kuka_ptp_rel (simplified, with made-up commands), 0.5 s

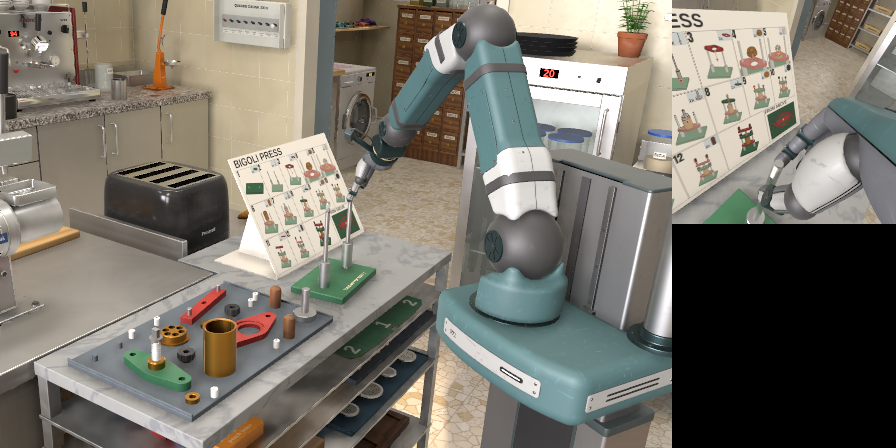R joints 99 26 107 5 38, -6 -611 205, 33 -25 -91, -62 -78 -1, 12, tips 16 27 124, 15 65 125, 6 43 74. Torso joints 708. Base. Camera 809 715 670, -48 -82 -33, -87 49 6

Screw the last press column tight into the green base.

PTP_REL {A1 -0.26, A2 17.70, A3 -39.37, A4 55.77, A5 -6.06}
GRIP(11.4)
SET_thumb({thumb_x 0.6, thumb_y 2.3, thumb_z -0.4})
SET_index({index_x 0.8, index_y -0.5, index_z -0.5})
SET_middle({middle_x 0.0, middle_y -0.3, middle_z 1.6})
